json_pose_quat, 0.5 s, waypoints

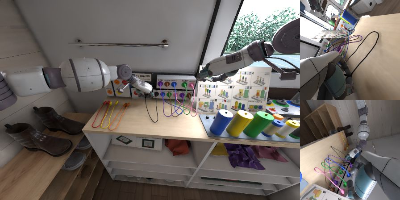R 708 -280 253, 64 -6 -77, 9 100 -1, 14, tips 24 34 133, 26 82 136, 9 54 93. L 867 28 50, 44 -4 -90, 9 100 0, 1, tips 25 -43 133, 27 -72 135, 9 -56 78. Base. Head 0 35. Camera 264 0 452, 81 0 -58, 0 -100 0
{"right": {"position": [0.708, -0.280, 0.253], "rotation": [0.339, 0.038, 0.940, -0.020], "gripper": 0.014, "thumb": [0.024, 0.034, 0.133], "index": [0.026, 0.082, 0.136], "middle": [0.009, 0.054, 0.093]}, "left": {"position": [0.867, 0.028, 0.050], "rotation": [0.228, 0.046, 0.973, -0.011], "gripper": 0.001, "thumb": [0.025, -0.043, 0.133], "index": [0.027, -0.072, 0.135], "middle": [0.009, -0.056, 0.078]}, "base": [0.000, 0.000, 0.000], "head": [-0.002, 0.619]}

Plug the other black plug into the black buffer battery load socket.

{"right": {"position": [0.708, -0.280, 0.252], "thumb": [0.024, 0.033, 0.133]}, "left": {"position": [0.883, 0.027, 0.050], "rotation": [0.235, 0.053, 0.971, -0.012], "gripper": 0.000, "thumb": [0.027, -0.051, 0.130], "index": [0.029, -0.063, 0.131], "middle": [0.009, -0.056, 0.077]}}
